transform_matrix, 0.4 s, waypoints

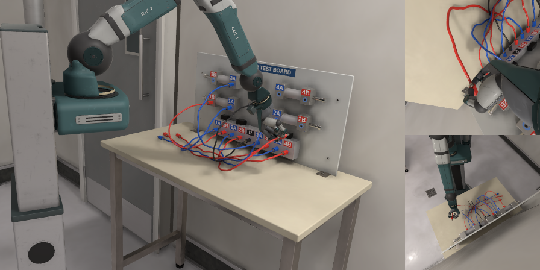R 675 -64 1005, 59 -59 -55, 12 74 -66, 3, tips 18 34 106, 18 58 108, 6 45 63. Base. Camera -115 -1030 1396, 42 85 -31, 90 -43 5
matrix: -0.797 0.123 0.592 0.675 -0.322 0.742 -0.589 -0.064 -0.511 -0.659 -0.551 1.005; gripper: 0.003; thumb: 0.018 0.034 0.106; index: 0.018 0.058 0.108; middle: 0.006 0.045 0.063
base: 0.000 0.000 0.000

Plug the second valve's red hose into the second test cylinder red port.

matrix: -0.725 -0.126 0.678 0.708 -0.572 0.659 -0.489 -0.033 -0.385 -0.742 -0.549 1.012; gripper: 0.000; thumb: 0.019 0.045 0.101; index: 0.021 0.046 0.100
